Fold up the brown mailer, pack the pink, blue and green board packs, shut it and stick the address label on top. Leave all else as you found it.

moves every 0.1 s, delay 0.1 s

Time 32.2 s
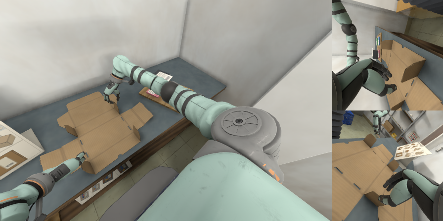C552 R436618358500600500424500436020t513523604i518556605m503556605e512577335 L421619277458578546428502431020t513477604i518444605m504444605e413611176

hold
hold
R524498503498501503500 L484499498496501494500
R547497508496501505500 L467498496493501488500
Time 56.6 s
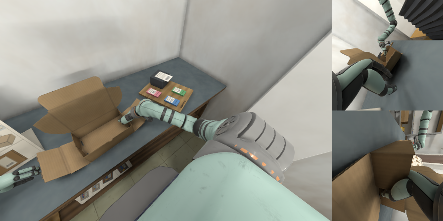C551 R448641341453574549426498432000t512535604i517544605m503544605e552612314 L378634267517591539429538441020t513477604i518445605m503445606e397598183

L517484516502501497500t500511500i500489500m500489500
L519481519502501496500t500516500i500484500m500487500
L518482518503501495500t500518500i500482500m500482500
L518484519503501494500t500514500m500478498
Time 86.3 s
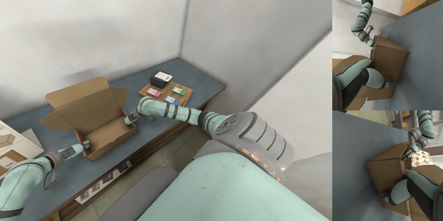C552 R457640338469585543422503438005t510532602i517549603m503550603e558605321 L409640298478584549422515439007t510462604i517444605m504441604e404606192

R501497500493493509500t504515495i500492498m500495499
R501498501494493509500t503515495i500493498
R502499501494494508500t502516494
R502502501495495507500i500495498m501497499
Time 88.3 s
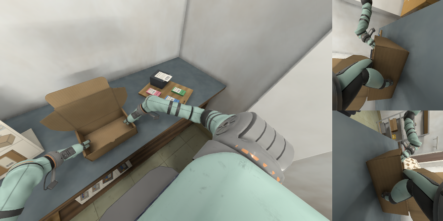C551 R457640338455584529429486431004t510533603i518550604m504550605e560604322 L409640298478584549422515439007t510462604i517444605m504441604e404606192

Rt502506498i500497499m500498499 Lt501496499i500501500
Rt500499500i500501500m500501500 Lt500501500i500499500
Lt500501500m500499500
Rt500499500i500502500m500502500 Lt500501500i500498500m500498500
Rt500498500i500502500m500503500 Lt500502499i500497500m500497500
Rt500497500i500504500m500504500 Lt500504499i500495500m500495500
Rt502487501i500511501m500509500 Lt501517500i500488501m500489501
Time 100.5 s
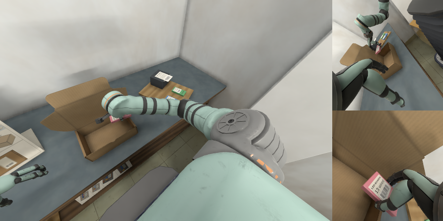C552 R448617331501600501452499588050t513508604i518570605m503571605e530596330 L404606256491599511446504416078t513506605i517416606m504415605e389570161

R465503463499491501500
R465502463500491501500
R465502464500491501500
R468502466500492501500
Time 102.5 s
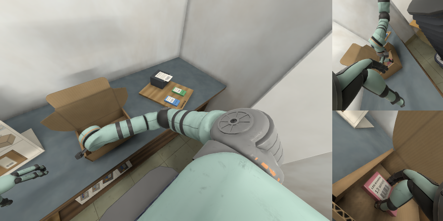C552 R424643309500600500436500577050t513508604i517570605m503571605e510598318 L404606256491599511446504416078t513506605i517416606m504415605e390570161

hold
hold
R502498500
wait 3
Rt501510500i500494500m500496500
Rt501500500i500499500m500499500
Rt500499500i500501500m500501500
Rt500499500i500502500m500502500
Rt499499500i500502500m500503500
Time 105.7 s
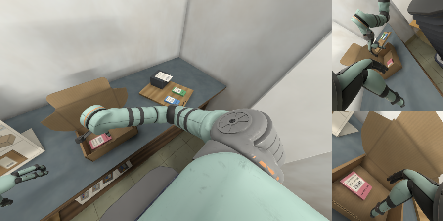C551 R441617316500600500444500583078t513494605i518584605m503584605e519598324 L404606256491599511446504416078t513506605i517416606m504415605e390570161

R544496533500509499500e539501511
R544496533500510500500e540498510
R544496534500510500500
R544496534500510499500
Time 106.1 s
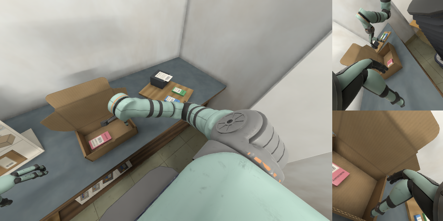C552 R459615331499600500456499590078t513494605i518584605m503584605e537599328 L404606256491599511446504416078t513506605i517416606m504415605e390570161

R544496534500510499500
R544496533500510499500
R544495533501512499500
R543496534501514499500
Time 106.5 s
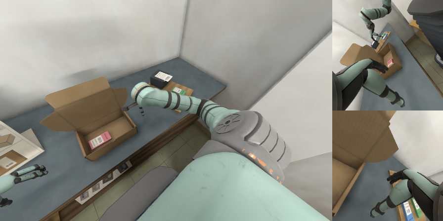C552 R478613345500600500470500595078t513494605i518584605m503584605e555595331 L404606256491599511446504416078t513506605i517416606m504415605e389570161

R542497534500516500500
R542497534500519500500
R541498534501523499500
R540498534501526499500
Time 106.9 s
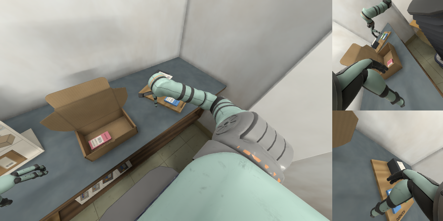C552 R496612361499600500494500600078t513494605i518584605m503584605e570590330 L404606256491599511446504416078t513506605i517416606m504415605e389570161

R538498533501527500500
R538499533500527500500
R533508529500524499500
R526524522501518499500
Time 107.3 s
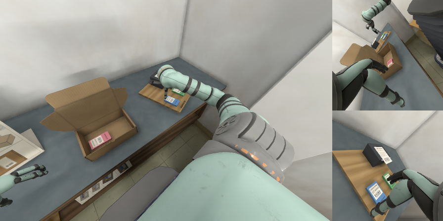C552 R513612376499600500533501594078t513494605i518584605m503584605e575585330 L404606256491599511446504416078t513506605i517416606m504415605e389570161

R517526514501512499500
R508514505
R501503500501501500500
hold
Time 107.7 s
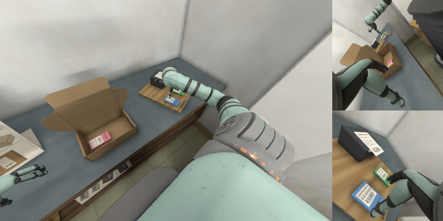C552 R521621382500600500551500586078t513494605i518584605m503584605e576587329 L404606256491599511446504416078t513506605i517416606m504415605e389570161

hold
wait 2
R500498499
R499498498
hold
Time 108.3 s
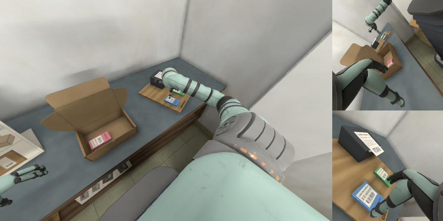C552 R521621383500600501551499586078t513494605i518584605m503584605e576588329 L404606256491599511446504416078t513506605i517416606m504415605e389570161

R500499499
hold
R501502499
R501520500500499500500
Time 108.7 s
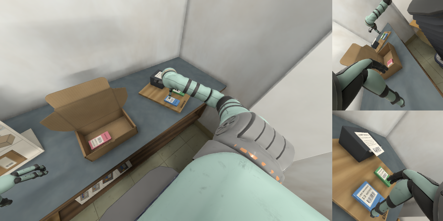C552 R521621382500600501551499586078t513494605i518584605m503584605e575588329 L404606256491599511446504416078t513506605i517416606m504415605e389570161

R501539500
R501539499500499501500
R501529499
R501515499
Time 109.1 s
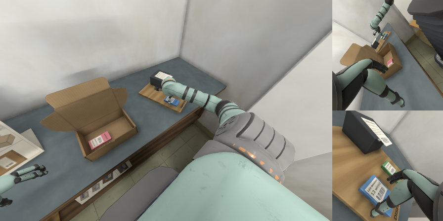C552 R521636382500600500550500587078t513494605i518584605m503584605e575592326 L404606256491599511446504416078t513506605i517416606m504415605e389570161

R501504499
R500499499500500500500
hold
R501499499
R501499499t500502500i500498500m500497500
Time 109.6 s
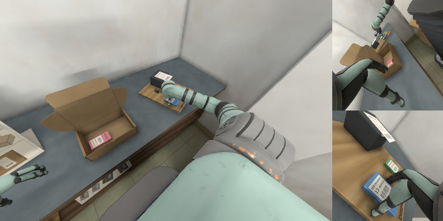C552 R521639382500600500549500587078t513494605i518584605m503584605e575593325 L404606256491599511446504416078t513506605i517416606m504415605e389570161

Rt500508500i500492500m500492500
Rt500511500i500489500m500488500
Rt500510500i500489500m500488500
Rt500510500i500490500m500488500
Rt500509500i500496500m500495500
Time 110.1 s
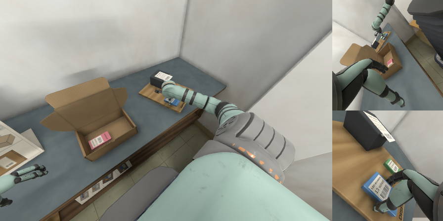C552 R521639382500600500549500587057t513504605i518574606m503573605e575593325 L404606256491599511446504416078t513506605i517416606m504415605e389570161

Rt500499500i500496500m500501500
Rt500505500i500498500m500498500
Rt500513499i500493499m500495499
Rt501521498i500489499m500492499
hold
Rt501520497i500487498m500491498
hold
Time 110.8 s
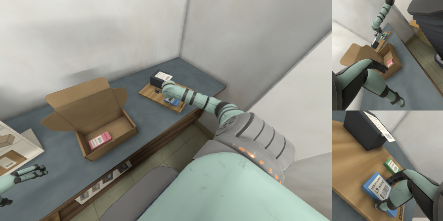C552 R521639382500600500549500587050t513507605i518570605m503570605e575593325 L404606256491599511446504416078t513506605i517416606m504415605e389570161

hold
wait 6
R500496499
R500482499
R501467499
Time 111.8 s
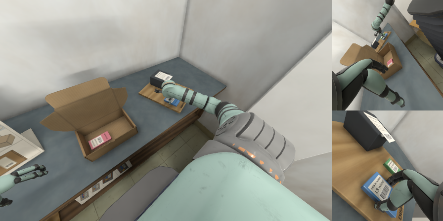C552 R521637382500600500550500587050t513507604i518569605m503569605e575593325 L404606256491599511446504416078t513506605i517416606m504415605e389570161

R501456499
R499452498500499500500e499486510
R491456491500494500500e498486510
R482465483500487499500
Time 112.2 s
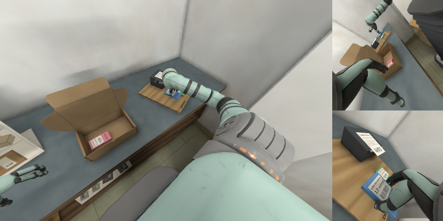C552 R520619382499600500548500588050t513507604i518569605m503569605e576589328 L403606256491599511446504416078t513506605i517416606m504415605e389570161

R473480476500481499500
R467493470499477500500
R465498467499475500500
R465498467500475500500
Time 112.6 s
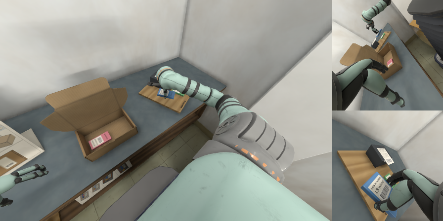C552 R508613371500600500520500598050t513507604i518569605m503569605e574587330 L403606256491599511446504416078t513506605i517416606m504415605e389570161

R463499467500476501500
R462500467499477501500
R460501467499479500500
R459503468500481500500
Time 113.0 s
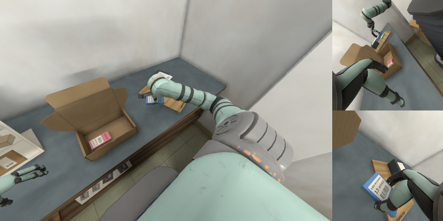C552 R491613357500600500485500599050t513507604i518569605m503569605e568590331 L403606256491599511446504416078t513506605i517416606m504415605e389570161

R459503469500483501500
R459504470499485501500
R459504470499486501500
R459504471500487501500
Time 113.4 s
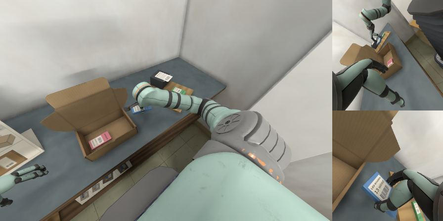C552 R473615344501600500461500592050t513507604i518569605m503569605e554595331 L404606256491599511446504416078t513506605i517416606m504415605e389570161

R459504471500487501500
R459504471499487500500
R459504471500487500500
R462504472500488501500
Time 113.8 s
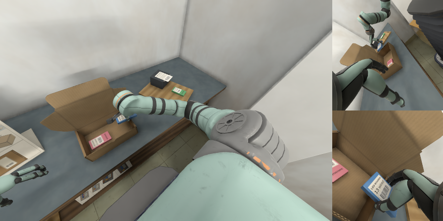C552 R455618331501600500444500583050t513507604i518569605m503569605e538598329 L404606256491599511446504416078t513506605i517416606m504415605e389570161

R477502483500492501500
hold
hold
hold
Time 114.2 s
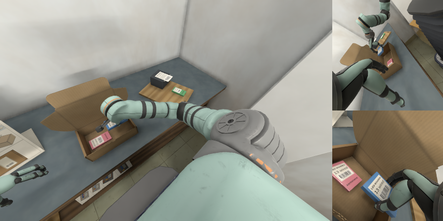C551 R446619325501600501436500577050t513507604i518569605m503569605e530598327 L404606256491599511446504416078t513506605i517416606m504415605e390570161

hold
hold
hold
R502498500
hold
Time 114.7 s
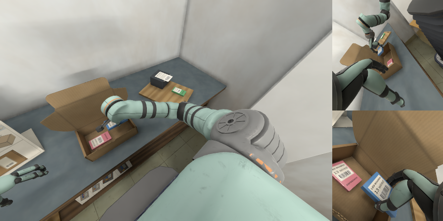C552 R446619325500600500436500577050t513507604i518569605m503569605e530598327 L404606256491599511446504416078t513506605i517416606m504415605e390570161

hold
hold
R499522502
R496544503
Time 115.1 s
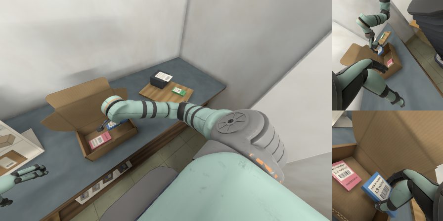C552 R446620326500600500436500577050t513507604i518569605m503569605e530598328 L404606256491599511446504416078t513506605i517416606m504415605e389570161

R497545503499500501500
R499536502
R501527501e504503498
R501519500
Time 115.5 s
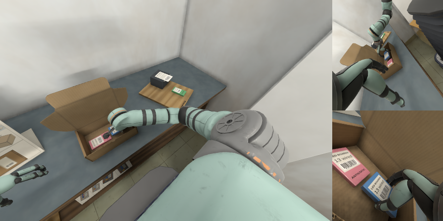C552 R445638327500600499436501577050t513507604i518569605m503569605e533602324 L404606256491599511446504416078t513506605i517416606m504415605e390570161

R501509500
hold
Rt500521498i499489499m501493499
hold
R501499500t500516499i499491500m501494500
Rt500505500i500497500m500498500
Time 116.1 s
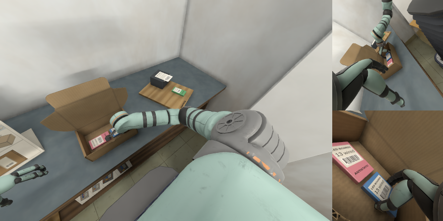C552 R445642327500600499436500577050t513507604i517569605m504569605e534603324 L404606256491599511446504416078t513506605i517416606m504415605e390570161

Rt500499500i501500500m499500500
Rt500498500i501501500m499501500
Rt501498500i500502500m500502500
Rt501498500i500502500m500502500
Rt500495500i500506500m500506500
Rt500491500i500511500m500511500
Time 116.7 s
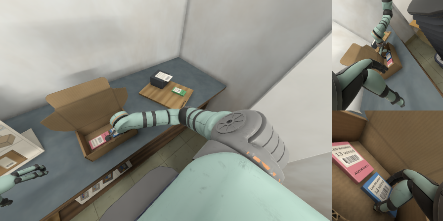C552 R445642327500600499436500577055t513504605i518571605m503572606e534603324 L404606256491599511446504416078t513506605i517416606m504415605e389570161

Rt500491500i500512500m500512500
Rt500494500
hold
hold
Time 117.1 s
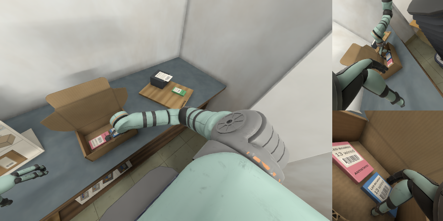C552 R445642327500600499436500577077t513494605i518584605m503583606e534603324 L404606256491599511446504416078t513506605i517416606m504415605e390570161

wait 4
R502496500
R503482499
R504465497
R506454493e495493506
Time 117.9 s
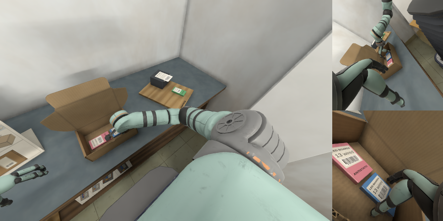C552 R445639327500600499436500577078t513494605i518585605m503585606e534602325 L404606256491599511446504416078t513506605i517416606m504415605e390570161

R510451494500501500500
R521458505500505499500
R531470517500509499500
R537482528500512500500
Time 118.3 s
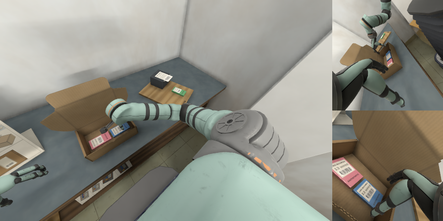C551 R450620326499600500439500579078t513494605i518585605m503585606e534600327 L404606256491599511446504416078t513506605i517416606m504415605e390570161

R540490534500514500500
R541494535500514499500
R541494535500514499500e534490507
R541495536500515499500
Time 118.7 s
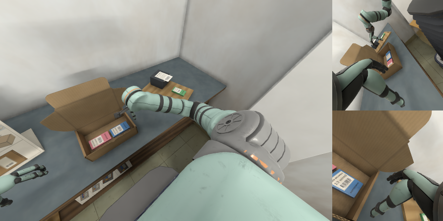C552 R466615340499600499455500589078t513494605i518585605m503585606e547598329 L404606256491599511446504416078t513506605i517416606m504415605e389570161

R541495536500515499500
R540495536501515500500
R539496536501515500500
R539497537500515499500
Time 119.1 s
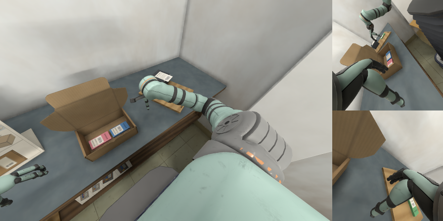C552 R484613356499600499476500597078t513494605i518585605m503585606e561593331 L404606256491599511446504416078t513506605i517416606m504415605e389570161

R539497537500516499500
R538498537501516499500
R537499537501516500500
R537499538501517500500
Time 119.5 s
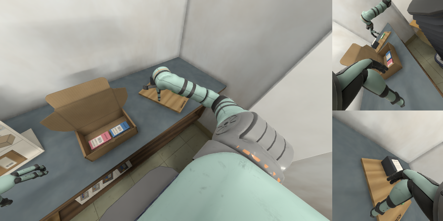C552 R501613372500600499499501600078t513494605i518585605m503585606e571588331 L404606256491599511446504416078t513506605i517416606m504415605e389570161

R538499538500517499500
R537498537500517499500
R537498538501517500500
R537499538501517500500
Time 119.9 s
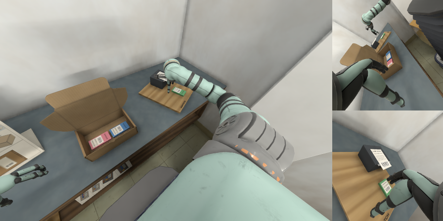C552 R517613389500600498525502597078t513494605i518585605m503585606e575584331 L403606256491599511446504416078t513506605i517416606m504415605e389570161

R536503536501516499500
R529516530501513499500
R521527522501510499500
R511520511
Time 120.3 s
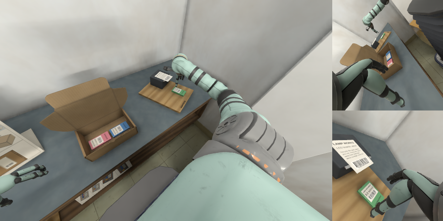C552 R532616405499600499547502588078t513494605i518585605m503585606e575582332 L403606256491599511446504416078t513506605i517416606m504415605e389570161

hold
R500500498501500500500
hold
R500498499
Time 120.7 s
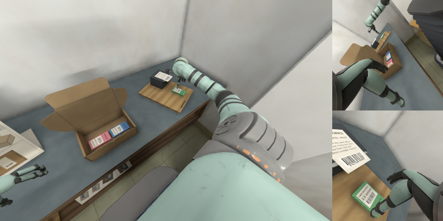C552 R535622408500600499551501586078t513494605i518585605m503585606e574583332 L404606256491599511446504416078t513506605i517416606m504415605e389570161

hold
R499498499
hold
hold
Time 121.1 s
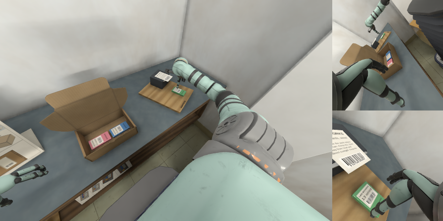C552 R535622408500600500551500586078t513494605i518585605m503585606e573584332 L403606256491599511446504416078t513506605i517416606m504415605e389570161

hold
R500520498
R500540498501499500500
R500539499501498500500
R500528499
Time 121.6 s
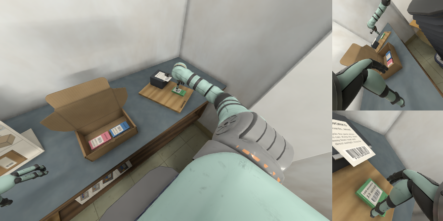C552 R534631408500600500550500586078t513494605i518585605m503585606e573587331 L404606256491599511446504416078t513506605i517416606m504415605e389570161

R501514499
R501503498
hold
R500498499
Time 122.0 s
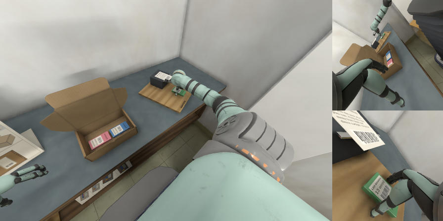C552 R535639408500600500549500587078t513494605i518585605m503585606e572589330 L404606256491599511446504416078t513506605i517416606m504415605e389570161

Rt500502500i500497500m500498500
Rt500508500i500492500m500492500
Rt500511500i500488500m500489500
Rt500510500i500489500m500489500
Rt500510500i500489500m500488500
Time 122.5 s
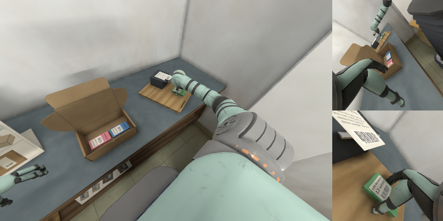C552 R534639408500600500549500587065t513500605i518577606m503578606e572589330 L404606256491599511446504416078t513506605i517416606m504415605e389570161

Rt499509500i500496500m500495500
Rt500499500i500501500m500495500
Rt500506500i500497500m500499500
Rt501513499i499492499m500496499
Rt501521498i499487499m500494499
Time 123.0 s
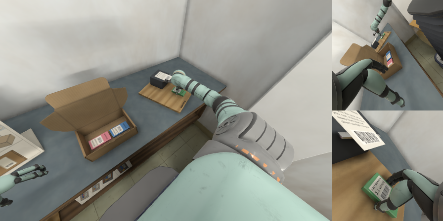C552 R534639408500600500549500587053t513505605i518571606m503570606e572589330 L404606256491599511446504416078t513506605i517416606m504415605e389570161

Ri500489499
Rt501520497i500487498m501492498
hold
hold
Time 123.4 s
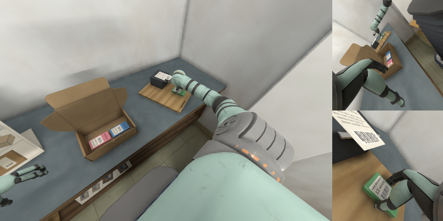C552 R534639408500600500549500587050t513507605i518570605m503570606e572589330 L404606256491599511446504416078t513506605i517416606m504415605e389570161

hold
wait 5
R501496499
R501482499
R500465499
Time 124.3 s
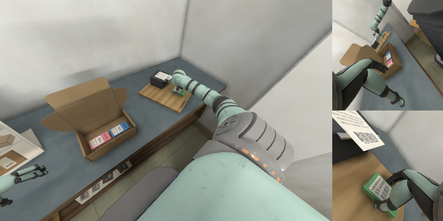C552 R535638408500600500549500587050t513507604i518569605m504569605e572589330 L404606256491599511446504416078t513506605i517416606m504415605e389570161

R500454499e505484507
R499450497
R489456487500495500500
R478467477500490500500
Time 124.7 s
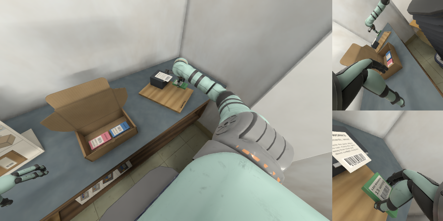C552 R533619407500600501548500588050t513507604i518569605m504569605e574584332 L403606256491599511446504416078t513506605i517416606m504415605e389570161

R471481468499487500500
R466493463499485500500
R464498461499484500500
R464499461499484500500
